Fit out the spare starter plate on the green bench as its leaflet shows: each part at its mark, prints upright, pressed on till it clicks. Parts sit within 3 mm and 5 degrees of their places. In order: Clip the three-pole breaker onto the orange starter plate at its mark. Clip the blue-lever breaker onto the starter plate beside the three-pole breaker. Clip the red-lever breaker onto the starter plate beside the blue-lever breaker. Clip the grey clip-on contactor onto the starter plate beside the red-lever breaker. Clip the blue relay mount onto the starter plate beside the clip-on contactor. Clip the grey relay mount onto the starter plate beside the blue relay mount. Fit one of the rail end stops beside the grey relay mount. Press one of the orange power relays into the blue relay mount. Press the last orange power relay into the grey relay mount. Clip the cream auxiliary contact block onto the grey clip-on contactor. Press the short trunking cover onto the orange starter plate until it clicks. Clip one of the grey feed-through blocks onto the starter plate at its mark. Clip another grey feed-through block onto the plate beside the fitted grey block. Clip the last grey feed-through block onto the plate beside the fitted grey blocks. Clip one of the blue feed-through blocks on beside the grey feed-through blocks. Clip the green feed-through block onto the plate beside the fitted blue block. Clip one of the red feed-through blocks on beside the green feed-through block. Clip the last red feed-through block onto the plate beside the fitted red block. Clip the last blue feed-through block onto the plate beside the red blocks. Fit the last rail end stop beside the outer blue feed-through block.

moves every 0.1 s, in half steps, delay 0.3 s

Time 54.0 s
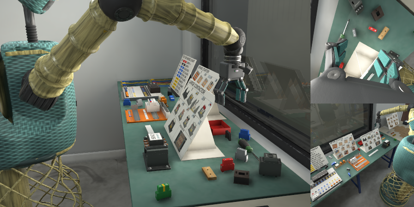C515 R575576522499600501404499473084e479484458

R564568442499540498500
R565574451499538498500
R564576458499536498500
R563576465499532498500
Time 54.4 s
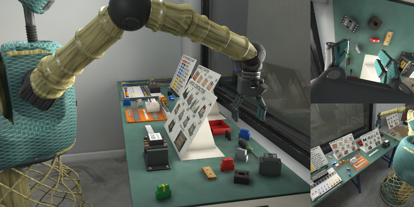C515 R588589508499600501400499506084e486491460

R556570474499526498500
R537552485499516498500
R516532497499508498500
R502512504
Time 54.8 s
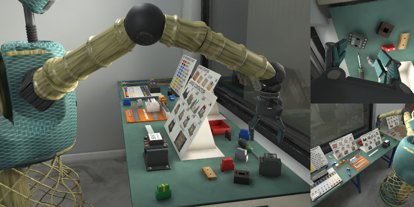C515 R602606499499600501405499530084e496502466

R498502505
R499500503
hold
hold
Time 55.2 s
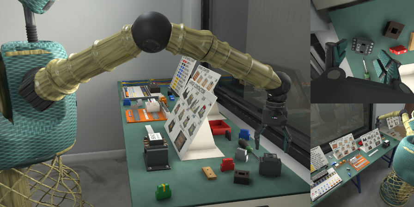C515 R604610498500600501406500534084e498505467

hold
hold
hold
R498506501500496500477
R498516501500492500500
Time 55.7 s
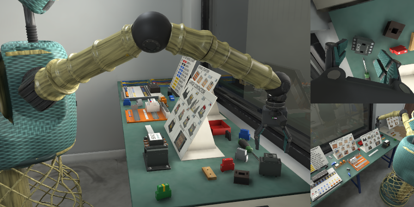C515 R604610498500600501406500534084e498505467

R498530501500492500500
R499536503499494498481
R499532503
R498520501500500500481
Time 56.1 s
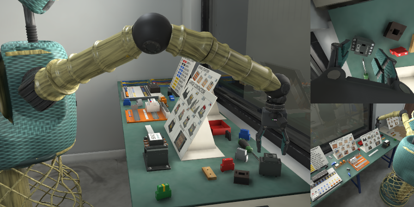C515 R604614498500600501404500529061e499507467

R498510501
R498506501
hold
hold
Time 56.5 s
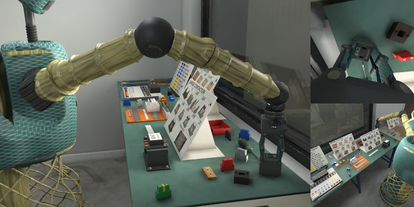C515 R604618499500600500404500528044e500509467

R498492501
R496478502
R489452500
R475430498
R449418499
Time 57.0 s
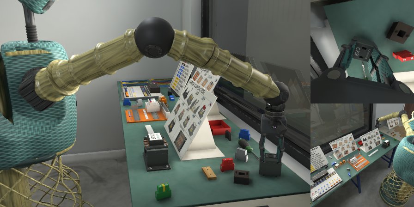C515 R604618498500600500404500528044e499508467

R427422498498498501500
R413430502498492501500
R408434506501482502500
R405438514501474502500
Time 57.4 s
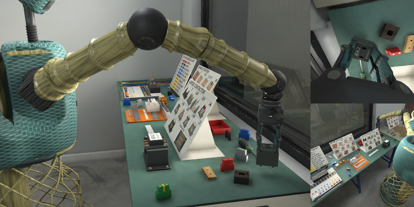C515 R596604498501600500404501528044e490497460

R405442519499468503500
R405446528499462503500
R406450534501460502500
R405454538500458500500
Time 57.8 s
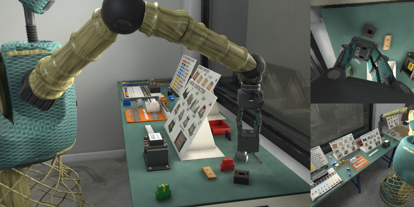C515 R577591500501600500401501514044e475488449

R406456545500456500500
R409458552499454503500
R413462559499452503500
R418466566501448502500
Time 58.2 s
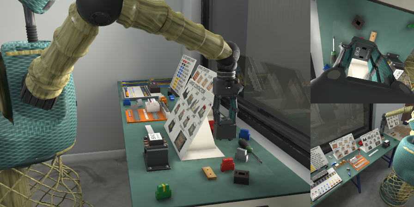C515 R557581507501600500401501484044e462484440

R418470570501446502500
R422472575501446502500
R427476581500446500500
R431482586500444500500
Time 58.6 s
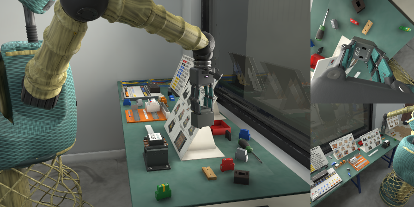C515 R538574520501600500414501450044e457481438

R436486591501442502500
R439488593501442502500
R443492596501440502500
R448496598501440502500
